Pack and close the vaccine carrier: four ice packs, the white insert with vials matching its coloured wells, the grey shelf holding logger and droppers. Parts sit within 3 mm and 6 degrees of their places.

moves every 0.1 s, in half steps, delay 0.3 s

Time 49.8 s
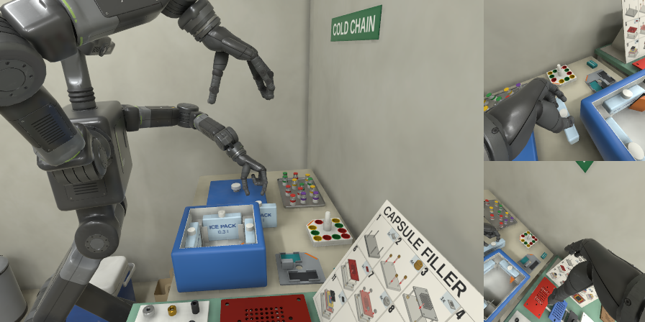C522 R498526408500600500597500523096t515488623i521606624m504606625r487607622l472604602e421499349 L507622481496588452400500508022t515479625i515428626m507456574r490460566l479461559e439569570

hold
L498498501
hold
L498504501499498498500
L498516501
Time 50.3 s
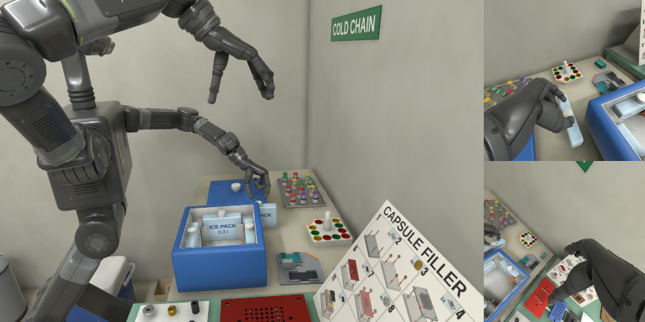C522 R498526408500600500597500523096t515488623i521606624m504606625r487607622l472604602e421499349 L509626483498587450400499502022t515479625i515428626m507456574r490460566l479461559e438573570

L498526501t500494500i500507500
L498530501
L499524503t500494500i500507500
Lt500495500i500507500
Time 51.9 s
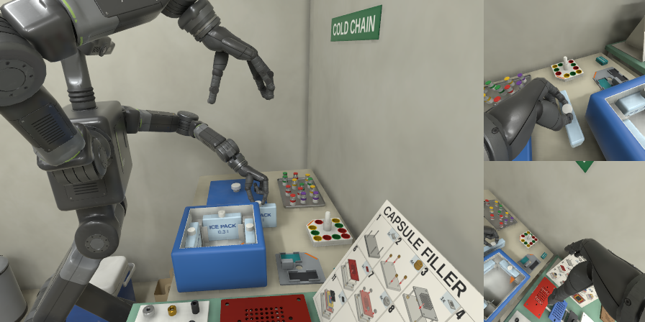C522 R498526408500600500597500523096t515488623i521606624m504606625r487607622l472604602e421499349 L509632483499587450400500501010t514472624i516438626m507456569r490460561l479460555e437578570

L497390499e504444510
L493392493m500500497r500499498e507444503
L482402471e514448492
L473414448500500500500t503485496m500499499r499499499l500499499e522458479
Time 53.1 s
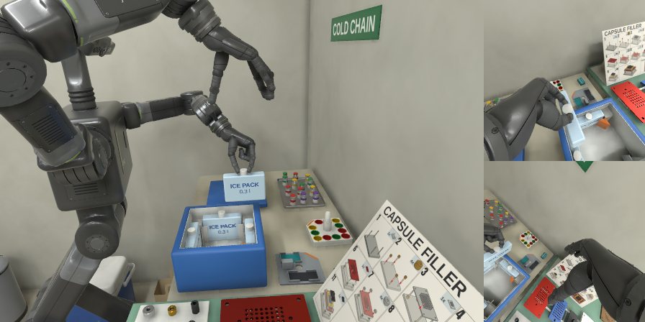C522 R499526408500600500597500523096t515488623i521606624m504606625r487607622l472604602e421499349 L497589457501587450400501500011t515472624i516438626m507455563r490458556l478458551e449554559

L452498407e532496407
L455504411500498500500e527494406
L459516417e520500410
L463526429497498499500e514514419
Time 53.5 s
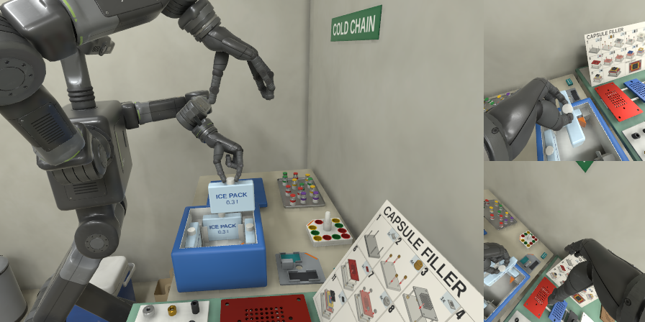C522 R498526408500600500597500523096t515488623i521606624m504606625r487607622l472604602e421499349 L487587437502586450400501499011t515472624i516438626m507455563r490458556l478458551e457552543

L476532456e507522446
L489532481e503520470
L496518498
hold
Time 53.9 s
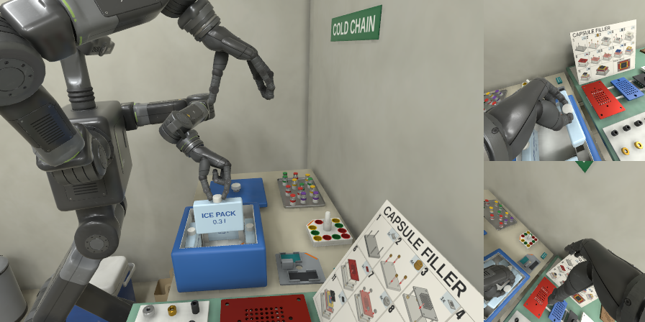C522 R498526407500600500597500523096t515488623i521606624m504606625r487607622l472604602e421499349 L479592420502586449400501498011t516472624i516438626m507455563r490458556l478458551e461552524

hold
hold
L498498501500502500500
L498502501498504501500
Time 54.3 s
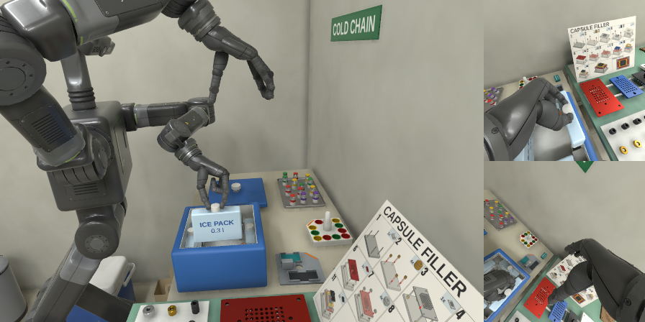C522 R498526408500600500597500523096t515488623i521606624m504606625r487607622l472604602e421499349 L479596418502586449400501498011t516472624i516438626m507455563r490458556l478458551e462555521

L499506503497504499500
L499506506497504499500
L498506504
L498510501498502501500
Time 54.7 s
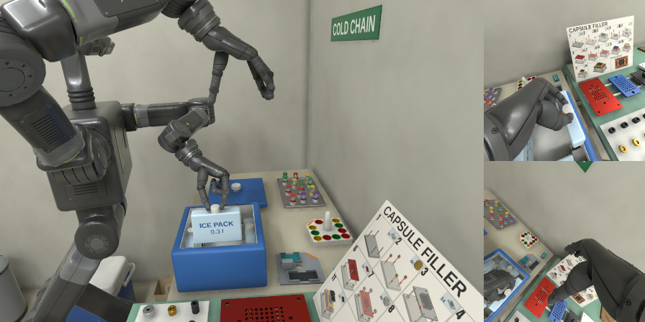C522 R498526408500600500597500523096t515488623i521606624m504606625r487607622l472604602e421499349 L479597418501586448400501500011t516472624i516438626m507455563r490458556l478458551e462556522

L499520498496500500500
L500528500491500501500e496548505
L498530501488500500500e493564507
L497528499488500500500e491560508
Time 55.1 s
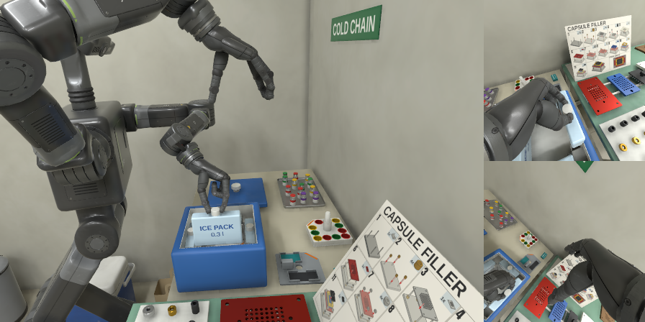C522 R498526408500600500597500523096t515488623i521606624m504606625r487607622l472604602e421499349 L479599418500585447400501501011t516472624i516438626m507455563r490458556l478458551e462558523

L497528499e492548502
L498526501497500499500e493540500
L499524503499500498500e493536500
L499522503e491534501
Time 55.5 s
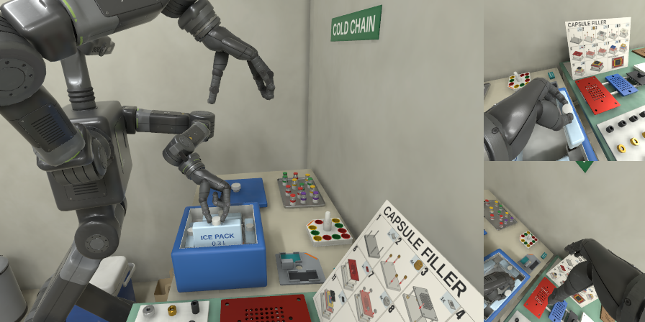C522 R498526408500600500597500523096t515488623i521606624m504606625r487607622l472604602e421499349 L479606417500581441400501501011t516472624i516438626m507455563r490458556l478458551e460569525

L499522503e490534499
L498520501e489534497
L498512501
hold
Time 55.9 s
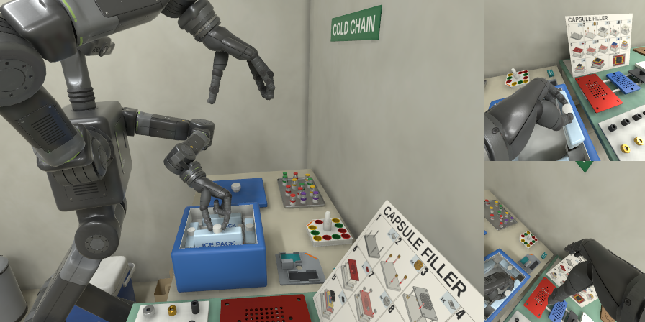C522 R498526408500600500597500523096t515488623i521606624m504606625r487607622l472604602e421499349 L479612417500581441400501501011t515472624i515438626m507455563r490458556l478458551e459577525

hold
hold
L498508504
L499520506
L499528506
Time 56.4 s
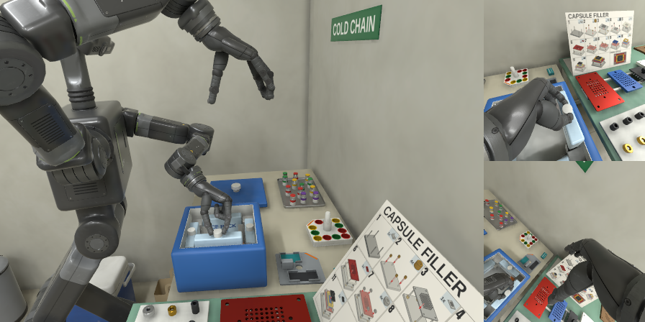C522 R498526408500600500597500523096t515488623i521606624m504606625r487607622l472604602e421499349 L479615417501581441400501501011t515472624i515438626m507455563r490458556l478458551e457582525

L499528503
L498530501
L498530501e496514498
L499524503e497508499
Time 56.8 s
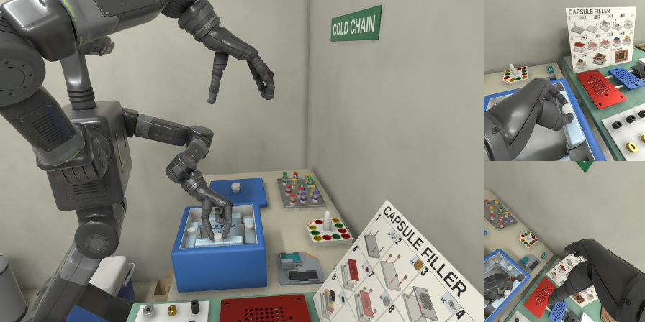C522 R498526408500600500597500523096t515488623i521606624m504606625r487607622l472604602e421499349 L479620418500581441400501501011t515472624i515438626m507455563r490458556l478458551e456584526

L499516503t501488497i501511496r500499500
L499508503t500496499i500504499
Lt500501500i500499500r500501500
Lt500502500i500499500r500501500
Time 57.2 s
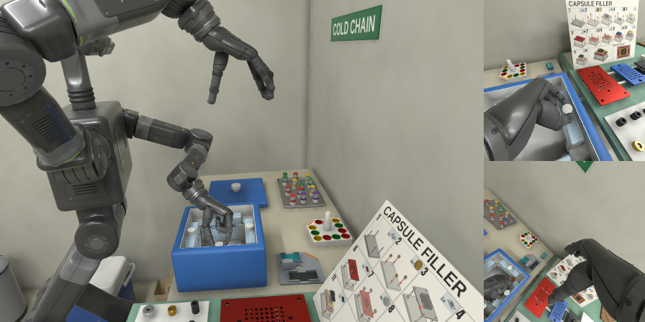C522 R498526408500600500597500523096t515488623i521606624m504606625r487607622l472604602e421499349 L479626417500581441400501501011t515472624i515438626m507455563r490458556l478458551e455588526

Lt500502500i500499500
Lt500502500i500498500
Lt500505500i500493500m500501502r500500501l500501501
Li500493499m500499504r500502503
Lt500502500m500500505r500501506l501502505
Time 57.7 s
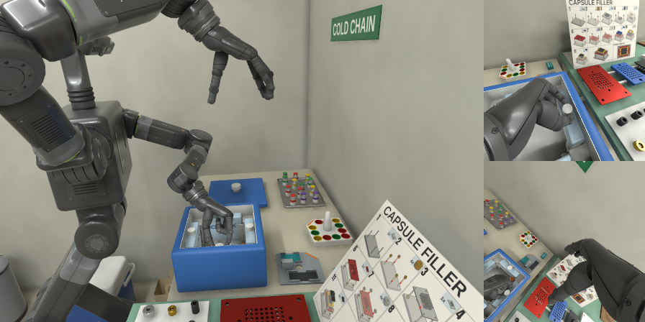C522 R498526408500600500597500523096t515488623i521606624m504606625r487607622l472604602e421499349 L479627417501581441400501501014t515474625i515436626m507455563r490458556l478458551e454588526

Lm499500506l501501504
Lm499501505r500500503l501502504
Lm500501505r500500502l500501504
L499482503i500501500m500500502r500500502
